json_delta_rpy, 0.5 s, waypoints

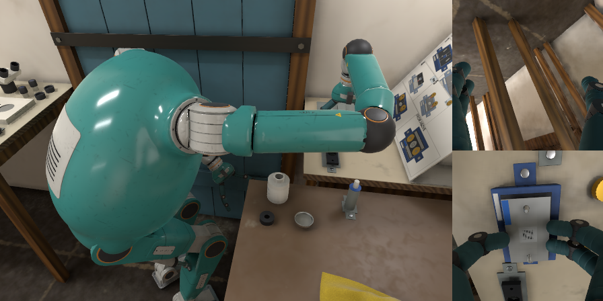R 568 -219 786, 1 1 -100, 72 -70 0, 38, tips 0 -28 129, 12 27 131, -12 27 131. L 310 -29 458, 32 -62 -72, 92 2 40, 126, tips 0 75 145, 12 -74 147, -12 -74 147. Base. Camera -152 -727 1353, 39 67 -63, 84 -53 -5

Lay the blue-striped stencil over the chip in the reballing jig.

{"right": {"position": {"x": 0.2, "y": -0.4, "z": -7.5}, "rotation": {"roll": 0.0, "pitch": 0.0, "yaw": 0.5}, "grip": 0.28, "thumb": {"thumb_x": 0.0, "thumb_y": 0.6, "thumb_z": -0.4}, "index": {"index_x": 0.0, "index_y": -0.7, "index_z": -0.7}, "middle": {"middle_x": 0.0, "middle_y": -0.6, "middle_z": -0.5}}, "left": {"position": {"x": 0.0, "y": 0.1, "z": 0.0}, "index": {"index_x": 0.0, "index_y": -0.1, "index_z": 0.0}, "middle": {"middle_x": 0.0, "middle_y": -0.1, "middle_z": 0.0}}}
